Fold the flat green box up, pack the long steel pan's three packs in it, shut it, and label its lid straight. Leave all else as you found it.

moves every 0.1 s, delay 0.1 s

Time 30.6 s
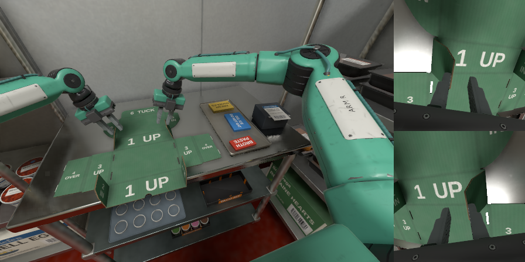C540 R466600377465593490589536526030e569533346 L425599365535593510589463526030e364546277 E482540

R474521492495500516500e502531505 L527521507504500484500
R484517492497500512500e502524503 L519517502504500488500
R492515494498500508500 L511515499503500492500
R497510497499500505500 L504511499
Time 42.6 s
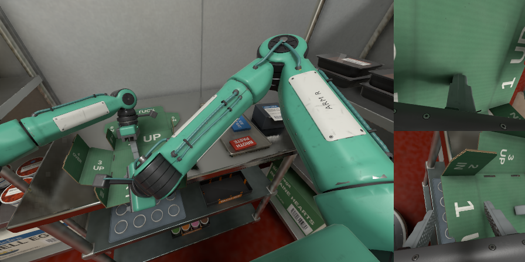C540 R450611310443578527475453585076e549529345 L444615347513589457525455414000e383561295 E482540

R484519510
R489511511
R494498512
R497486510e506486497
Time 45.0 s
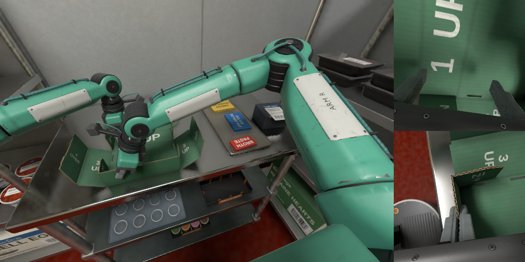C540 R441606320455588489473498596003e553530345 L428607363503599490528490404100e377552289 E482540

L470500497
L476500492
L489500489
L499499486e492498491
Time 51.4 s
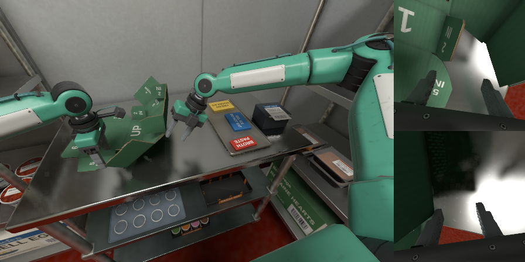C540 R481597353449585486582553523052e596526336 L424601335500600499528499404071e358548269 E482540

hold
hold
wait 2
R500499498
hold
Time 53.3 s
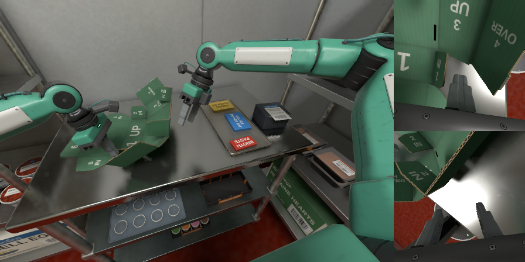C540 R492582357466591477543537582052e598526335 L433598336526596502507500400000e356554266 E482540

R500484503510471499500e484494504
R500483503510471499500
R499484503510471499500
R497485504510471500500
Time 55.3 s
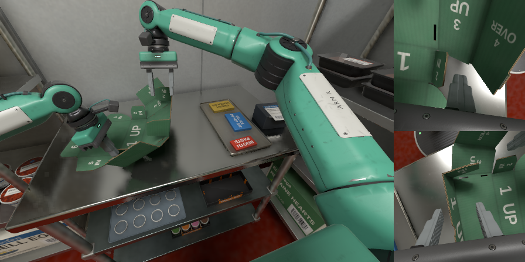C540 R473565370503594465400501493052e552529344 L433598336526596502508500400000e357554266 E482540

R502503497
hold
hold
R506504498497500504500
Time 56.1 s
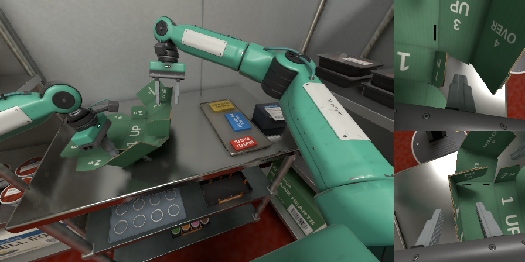C540 R477572369493589455401489492052e558537347 L433598336526596502508500400000e356554266 E482540

R503521488e511513502
R499518488e503510502
R498515490e502509501
R499509494e499505501
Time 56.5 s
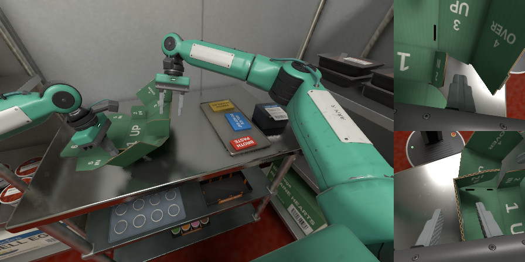C540 R478581364490587452402484492052e565543348 L433598336526596502508500400000e356554266 E482540

hold
R501499499
R501499499500500501460
R501499499500500501460
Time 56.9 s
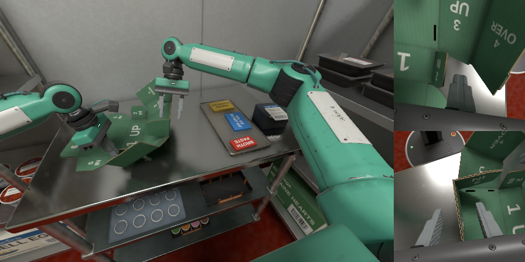C540 R478582364490587452402484492052e566544348 L433598336526596502508500400000e356554266 E482540

R501499499500500500460
hold
hold
R501499499500500500460
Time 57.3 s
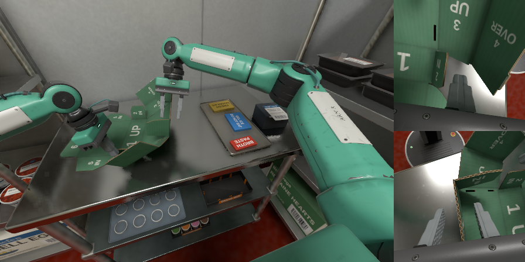C540 R478582364490587452402484492035e566544348 L433598336526596502508500400000e356554266 E482540

R501499499500500500476
hold
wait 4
L503505503
L505510509
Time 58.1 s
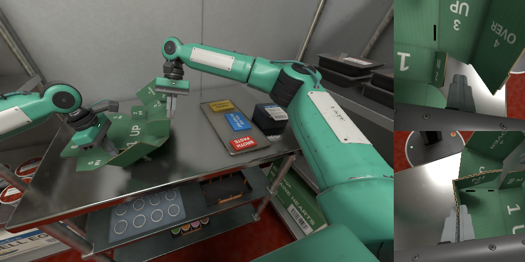C540 R478582364490587452402484492003e566544348 L433598336526596502508500400000e356554266 E482540

L503507517
L500501524
L499498528e513497517
L499499529
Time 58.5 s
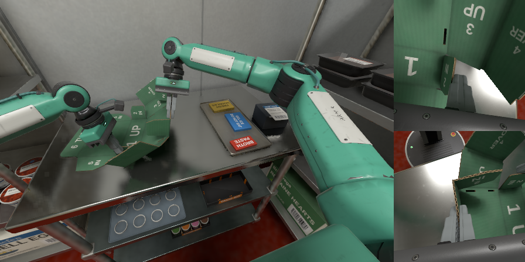C540 R478582364490587452402484492003e566544348 L434601343526596501508499400000e360555271 E482540

L499505529
L499513528
L498521523
L499524516
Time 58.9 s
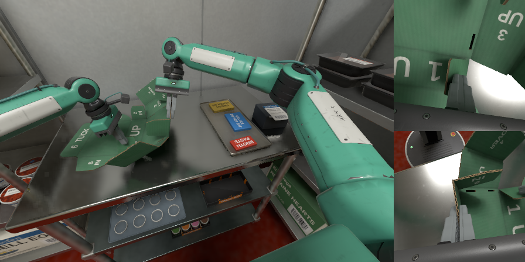C540 R478582364490587452402484492003e566544348 L433603355526596501507499400000e365556278 E482540

L500522510
L500519506
L500510503
L500502500
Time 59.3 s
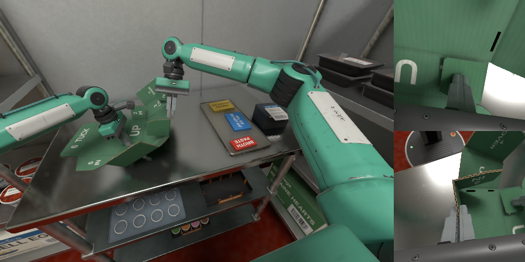C540 R478582364490587452402484492003e566544347 L433613361526596501508499400000e368561281 E482540

L500494496e499495499
L500484490500500501520
L499468482500499501500
L496457475500498502500
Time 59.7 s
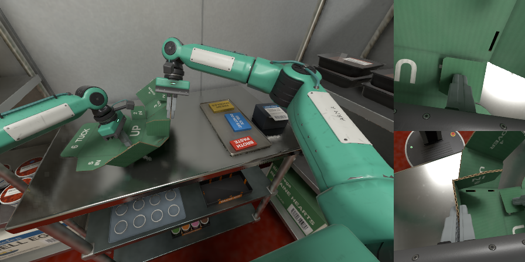C540 R478583364490587452402484492003e566544347 L433611359526597502507500400000e367559280 E482540

L492452471499497504500e488474484
L489454470499496505540
L481455474498495507540
L472458480498494508540
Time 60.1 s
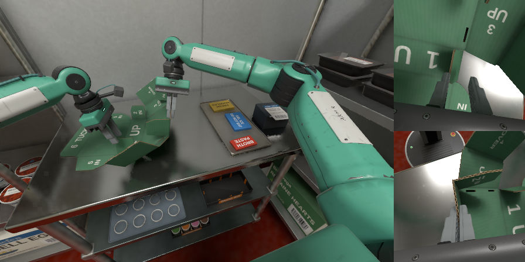C540 R478582364490587452402484493003e566544348 L430592348521598502512500401041e362549274 E482540

L464462489498494508540
L458465496498494508500e496479488
L456467499498493508500
L458469499499493508500
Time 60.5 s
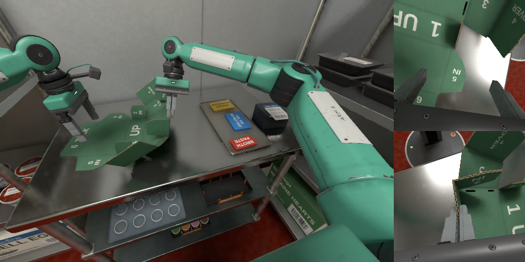C540 R478582364490587452402484492003e566544348 L415575343510600501521499402100e359540267 E482540

L467476499499495506500
L478483499499497504500
L490491500
hold
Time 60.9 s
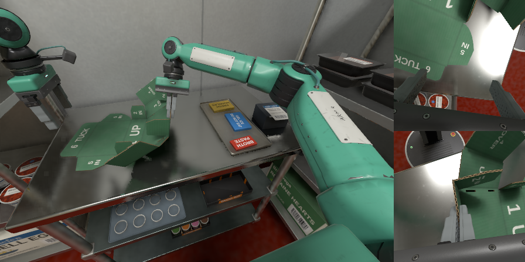C540 R478582364490587452402484492003e566544348 L401565343502600500528499404100e358535264 E482540

L501499499
hold
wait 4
L502499499
hold
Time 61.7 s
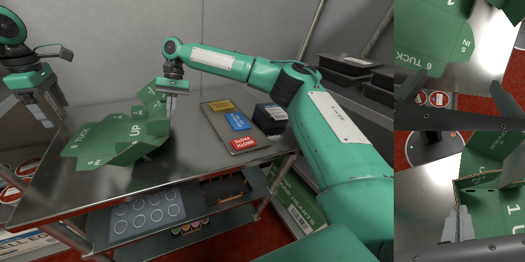C540 R478582364490587452402484492003e566544348 L400565343501600500529499404100e358534264 E482540

hold
hold
R498499491500505500500
R495499482499511499500
R493499476499515498500 L501499499
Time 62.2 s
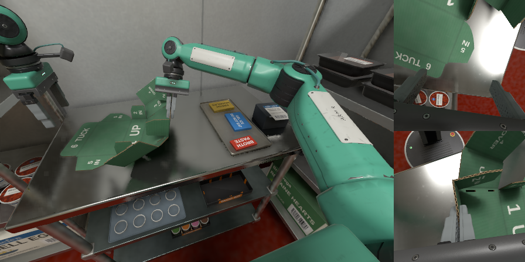C540 R478582362488587452401484495003e567544347 L400565343501600500529499404100e358534264 E482540

R491498474499517498500e511495498
R489499473499518498500
R489500474499518498500
R490503475498518498500
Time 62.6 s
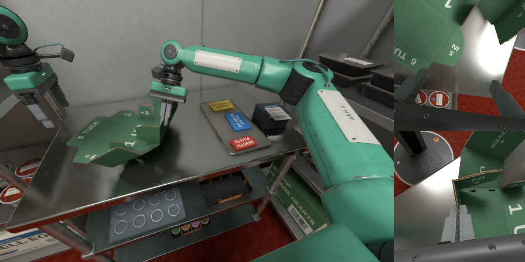C540 R473582352479588456403487520003e572543347 L400565343501600500529499404100e358534264 E482540

R490506475498518498500
R490510475498518498500e504498499
R490512475498518498500e502496499
R489513476498518498500e500495499
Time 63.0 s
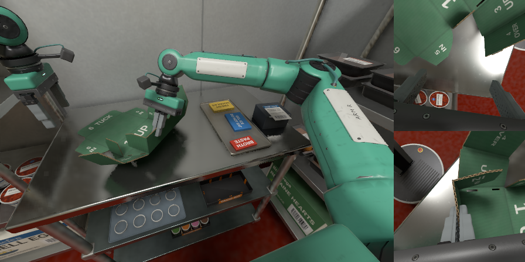C540 R469585342471588462411490545003e575541346 L400565343501600500529499404100e358534264 E482540

R487514477497518498500
R484515479497518498500
R482514481497518499500
R481514483497518499500
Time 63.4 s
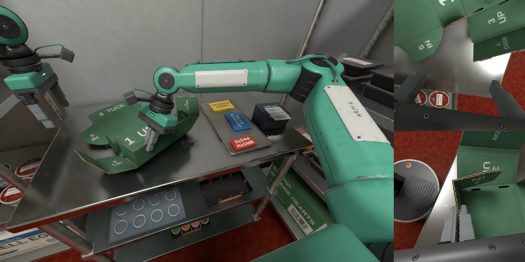C540 R462592333464588469427494568003e574539346 L400565343501600500529499404100e358534264 E482540

R481514484497518499500
R480515486497518499500e481492500
R479515488497518499500
R481513491497516500500
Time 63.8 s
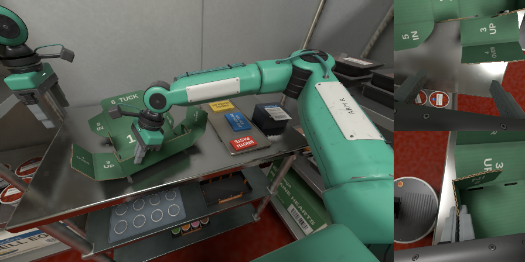C540 R454598327459588478448497585003e567535346 L400565343501600500529499404100e358534264 E482540

R483511494498513500500
R486509496498511500500
R489507496498509500500
R495504498498506500500
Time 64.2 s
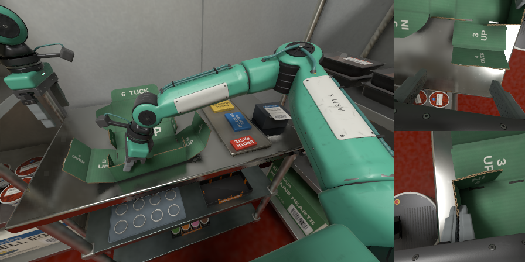C540 R446603324456589485466499594003e559532345 L400565343501600500529499404100e358534264 E482540

hold
hold
hold
R501499499
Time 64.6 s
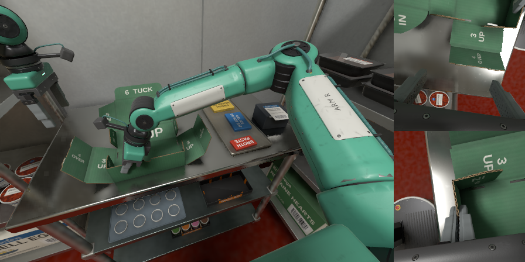C540 R444604324456588486471500596003e557532345 L400565343501600500529499404100e358534264 E482540

L502500500
R501501499 L507505504
R501503499 L513511510
R501505499 L523520519e514504522
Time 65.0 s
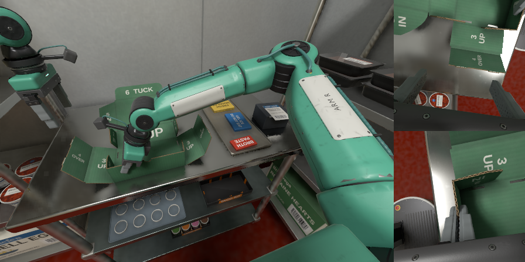C540 R444604324455588486471500596003e557532346 L402566345501600500529499404100e359535265 E482540

R501507499 L530528525e519506528
L530533524
L525534520
L520534512
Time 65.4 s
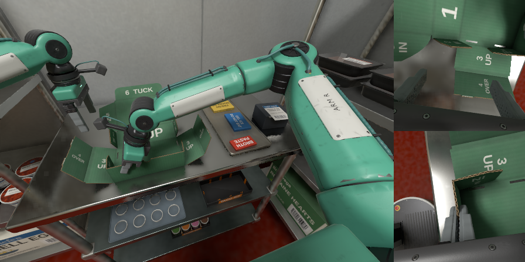C540 R444605324455588486471500596003e557532346 L413579355501600499529499404100e365538275 E482540

L515533506
L511528503
L508522501
L505512500
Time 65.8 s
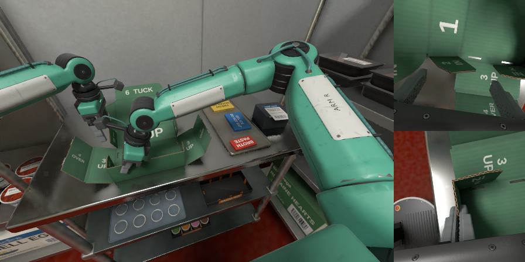C540 R444605324455588486471500596003e557532346 L419592358501600500529499404100e368544280 E482540

Le501499501
hold
L500498500
hold
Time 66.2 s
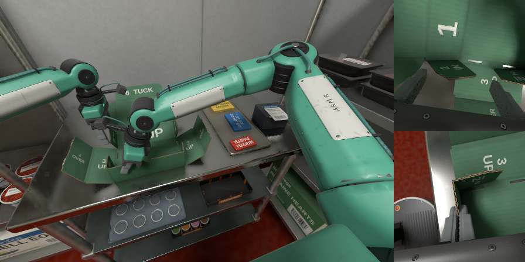C540 R444605324455588486471500596003e557532346 L419594358501600500528500404100e368545280 E482540

hold
L500499500
hold
L500499500
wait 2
L502507498500500500490
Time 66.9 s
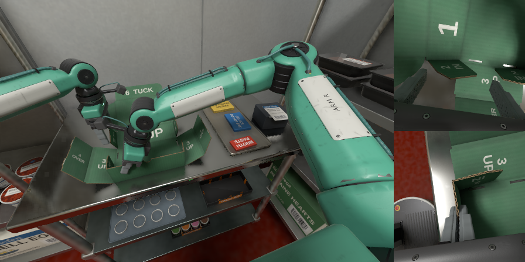C540 R444605324455588486471500596003e557532346 L419594358501600500529500404100e368545280 E482540

L504513494500500500476
L507507485
L509496475
L509494471
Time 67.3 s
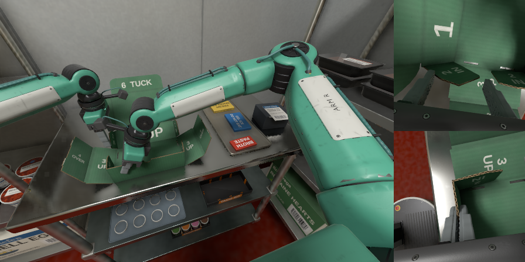C540 R444605324455588486471500596003e557532346 L421597354501600500529500404077e367547279 E482540

L509498471
L508502475e493499491
L508505479
L506507484
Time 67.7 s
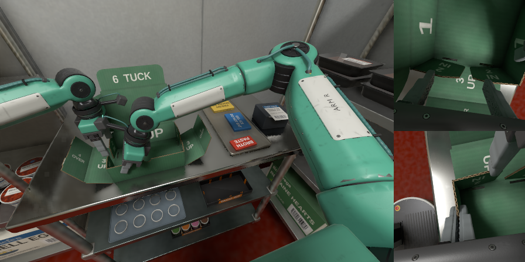C540 R444604324455588486471500596003e557532346 L424596343501600500529500404076e362546274 E482540

L504508488
L503508491
L502508494499500500500
L502509494
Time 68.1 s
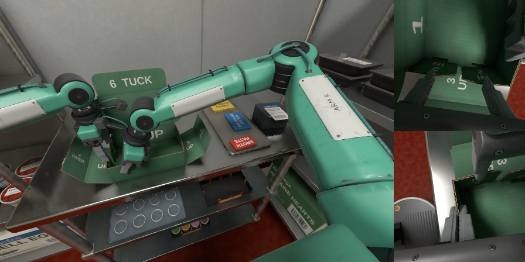C540 R444605324455588487471500596003e557532346 L425598339501600501529501404074e361546272 E482540

hold
hold
hold
R503505500499500500523 L503510496499500500497
R504501500499500500527 L503511497
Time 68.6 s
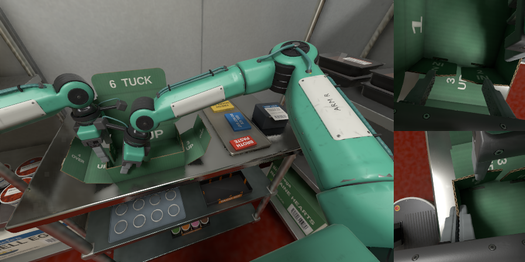C540 R444605324455588487471500596003e557532346 L425598339501600501529500404073e360547272 E482540

R503490499500500500500e503495499 L503512500
R503477500500501499500e504488497 L504512500
R509467506498507498500e511483495 L503512500
R518464513495514496500e520480493
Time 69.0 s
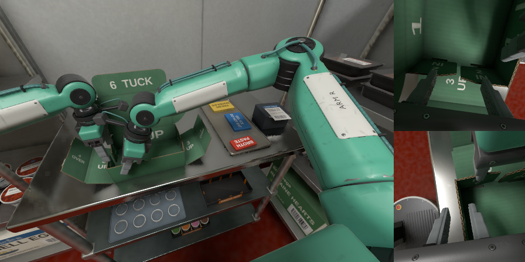C540 R446600324456589487472501596030e558530345 L426598339501600500529500404070e361547273 E482540

R529470519492521493500e525479491
R536481524491525491500e527483491
R538486526490527490500e528486491
R538487526490528490470
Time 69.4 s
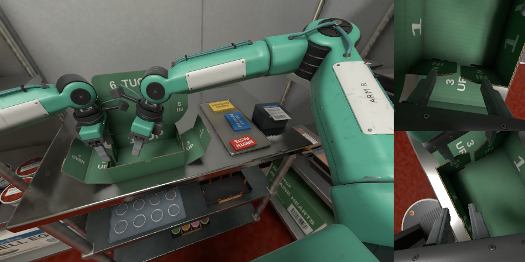C540 R458588333461592490505513599030e568521342 L426598339501600500529500404070e361547273 E482540

R538489526491529490500
R538490526492529491500e524489490
R537491526492529492500e524489489
R537493526492529493500e521491489
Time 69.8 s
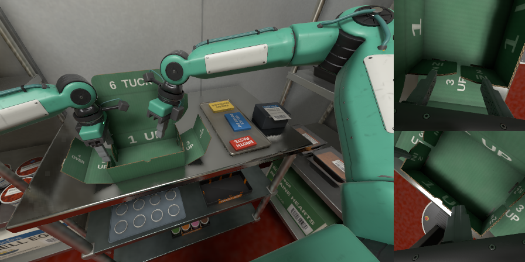C540 R474584344470595492548522585000e580516337 L426598339501600500529500404070e361547273 E482540

R536495526493529493500
R536495526493529493500
R536495525493529493500
R539497526494528494500e519496490
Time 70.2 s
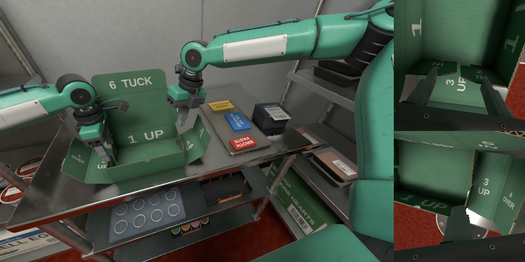C540 R490581355476597493581524554000e589513333 L426598339501600500529500404070e361547273 E482540

R543502524495521497500e527502490
R548507521497513500500e535512490
R550514519498506503500e540522490
R545522515498502505500e538526490
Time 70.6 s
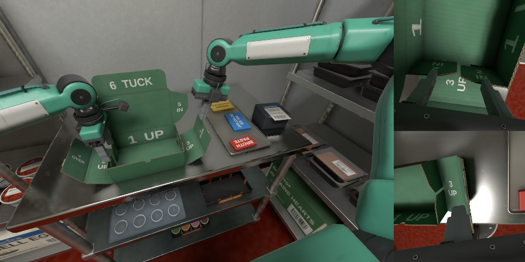C540 R509583364477597493593524529000e602514328 L426598339501600500529500404070e361547273 E482540

R531536510498500506500e528529496
R515547505498499506500e519536503
R501553501498500507500e510540509
R490551497498500507500
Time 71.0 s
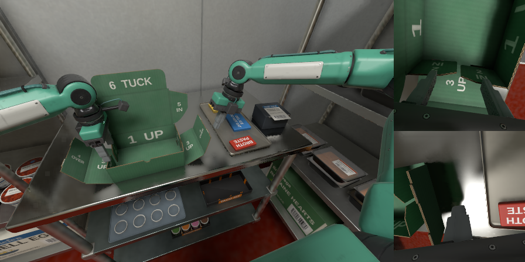C540 R520600368468594490590533527000e614527326 L426598339501600500529500404070e361547273 E482540

R478540493498500507500
R470525490498500507500
R472508491
R480495493
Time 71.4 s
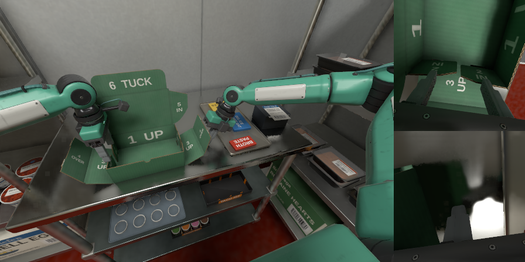C540 R511615365459590487586543526000e613538331 L426598339501600500529500404070e361547273 E482540

R485482495501500499500e488487504
R488474496e490484501
R485471495500500501500e492487501
R480473493498500504512e493493502
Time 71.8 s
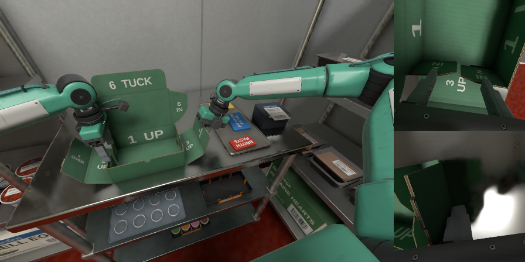C540 R505607363459591488587543526000e609534332 L426598339501600500529500404070e361547273 E482540

R475477492498500506500e491496504
R473483491498500506539e489499506
R473489491498500506500e487500507
R474494491498500505519
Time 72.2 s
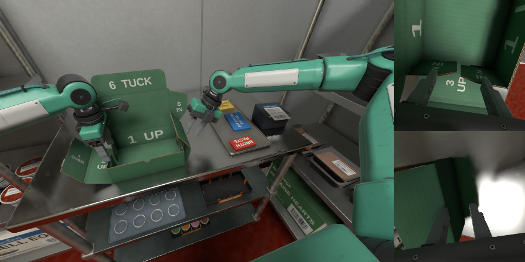C540 R495598360452587485583550525042e605532333 L426598339501600500529500404070e361547273 E482540

R476497492
R480498493
R488499496
hold
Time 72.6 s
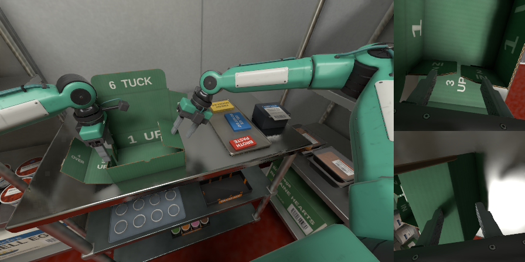C540 R486597357450585484581553524052e599531336 L426598339501600500529500404070e361547273 E482540

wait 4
R499500500
hold
hold
R491506497501500498514
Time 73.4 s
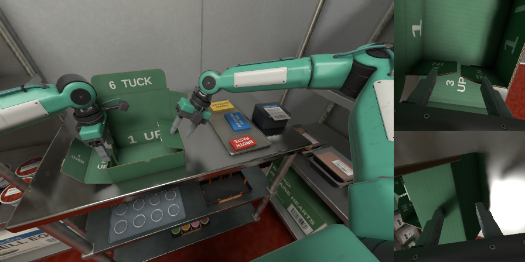C540 R485597357449585484581553524052e599531337 L426598339501600500529500404070e361547273 E482540

R484511495503500496506
R484512497506501493500e472483505
R491509501510502490497e472474501
R495507504513503488500
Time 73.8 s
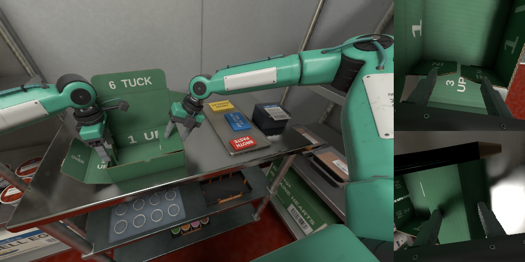C540 R480601356456589490585545527055e592527338 L426598339501600500529500404070e361547273 E482540

R497509506514503487494
R498510507515503487500
R497511508516503488491e468481498
R499511508516503489492e474494502
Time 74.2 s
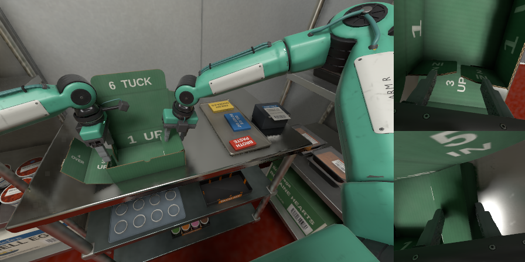C540 R480604359474596511593522530043e579515337 L426598339501600500529500404070e361547273 E482540

R499511508516503489491e475499504
R501512509515502492500e480505505
R502510508514502496483e490508505
R504509508512501499500e498511506
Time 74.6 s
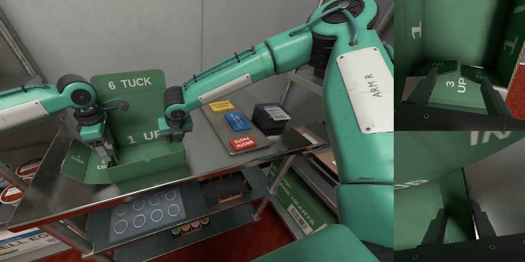C540 R480608363488594533595502530041e569513338 L427598339501600500529500404070e361547273 E482540

R504508507509501501476e503512506
R505508507505500502500e504510504
R503509506502500501490
R503509505500500500490
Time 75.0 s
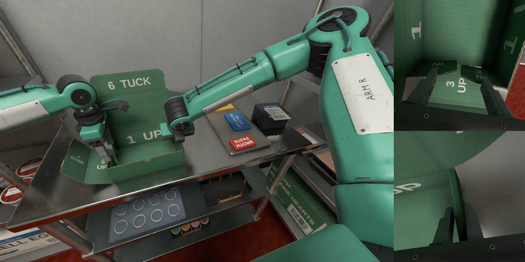C540 R482611365486589544596500529014e570517340 L426598340501600501529500404070e361547273 E482540

R502508504
R501508503500501499500
hold
R501507503
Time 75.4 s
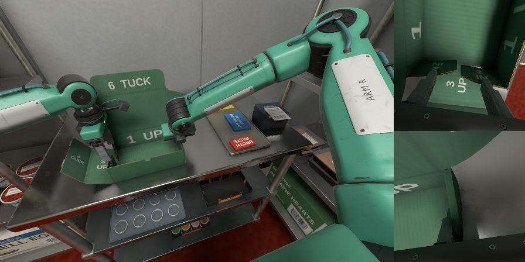C540 R482611366486589544595500530010e570517340 L426598340501600501529500404070e361547274 E482540

hold
hold
hold
hold
